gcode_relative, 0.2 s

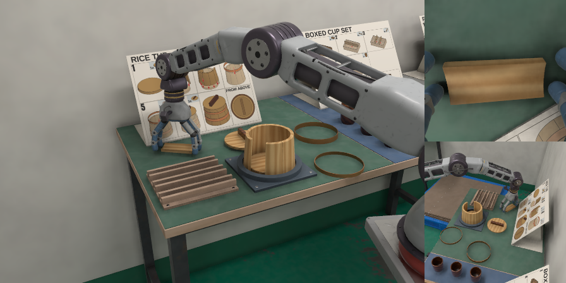R 816 -562 17, 3 9 -100, 95 -31 0, 113, tips 19 -64 147, 18 64 146, -18 64 147, -18 -64 147. Camera 723 543 562, -1 -90 -44, -100 4 -5

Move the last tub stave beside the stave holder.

G91 G1 X0.0 Y0.0 Z0.0 A0.0 B0.0 C0.0 S105.4
M100 (middle) 0.0 -5.0 1.0
M100 (ring) 0.0 5.0 1.0
